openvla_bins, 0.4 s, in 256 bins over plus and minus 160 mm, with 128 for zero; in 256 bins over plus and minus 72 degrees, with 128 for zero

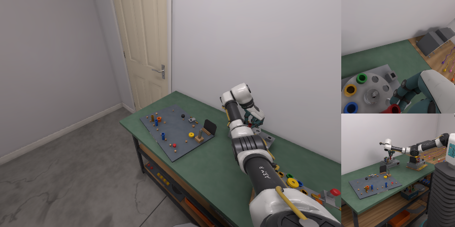R 449 60 747, 2 78 62, 94 19 -27, 14, tips 15 32 124, 24 62 125, 6 60 125, -10 42 56, -22 42 51. Base. Head -22 38. Camera 1524, 0 -78 -62

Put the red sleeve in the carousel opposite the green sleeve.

129 132 131 128 128 128 0 128 128 128 128 128 128 128 128 128 128 128 128 128 128 128 128 128 128 128 128
